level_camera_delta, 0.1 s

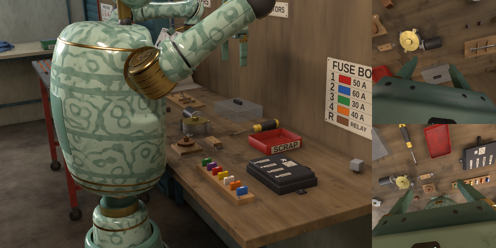R 136 291 1480, 0 100 0, 39 0 -92, 110. L 11 366 1791, -2 100 0, 6 0 100, 79. Base. Camera 1444, -2 32 95, 100 5 0

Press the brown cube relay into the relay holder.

R500500500 L549520516500532499487 B500500500
